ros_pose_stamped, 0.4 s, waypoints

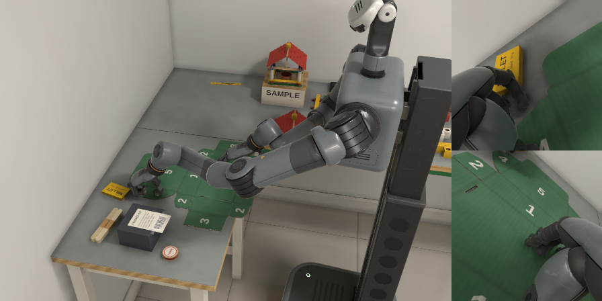R 451 -37 21, 1 -1 -100, 100 6 1, 96, tips 17 -13 122, 29 106 123, 6 107 125, -18 107 121. L 725 149 5, -8 -3 -100, -97 -23 8, 29, tips 17 -15 108, 27 -77 109, 6 -44 75, -13 -40 66. Base. Camera 83 1265 1152, 24 -76 -61, -96 -30 -1
right_pose: {position: {x: 0.4512, y: -0.0365, z: 0.0207}, orientation: {x: 0.685, y: 0.729, z: 0.002, w: 0.007}}
right_gripper: {position: 0.0960}
right_thumb: {thumb_x: 0.0168, thumb_y: -0.0127, thumb_z: 0.1219}
right_index: {index_x: 0.0291, index_y: 0.1060, index_z: 0.1235}
right_middle: {middle_x: 0.0056, middle_y: 0.1070, middle_z: 0.1246}
right_ring: {ring_x: -0.0180, ring_y: 0.1068, ring_z: 0.1211}
left_pose: {position: {x: 0.7250, y: 0.1485, z: 0.0051}, orientation: {x: 0.783, y: -0.621, z: -0.023, w: 0.034}}
left_gripper: {position: 0.0287}
left_thumb: {thumb_x: 0.0175, thumb_y: -0.0152, thumb_z: 0.1077}
left_index: {index_x: 0.0268, index_y: -0.0774, index_z: 0.1088}
left_middle: {middle_x: 0.0056, middle_y: -0.0436, middle_z: 0.0746}
left_ring: {ring_x: -0.0131, ring_y: -0.0403, ring_z: 0.0665}
base: {forward: 0.0000, left: 0.0000, turn_left: 0.000}

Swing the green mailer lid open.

right_pose: {position: {x: 0.4507, y: -0.0360, z: 0.0091}, orientation: {x: 0.685, y: 0.729, z: 0.002, w: 0.007}}
right_index: {index_x: 0.0291, index_y: 0.1059, index_z: 0.1235}
left_pose: {position: {x: 0.7246, y: 0.1482, z: -0.0052}, orientation: {x: 0.783, y: -0.621, z: -0.022, w: 0.034}}
left_gripper: {position: 0.0284}
left_thumb: {thumb_x: 0.0172, thumb_y: -0.0152, thumb_z: 0.1076}
left_index: {index_x: 0.0272, index_y: -0.0774, index_z: 0.1089}
left_ring: {ring_x: -0.0131, ring_y: -0.0402, ring_z: 0.0663}
base: {forward: 0.0001, left: 0.0000, turn_left: 0.001}
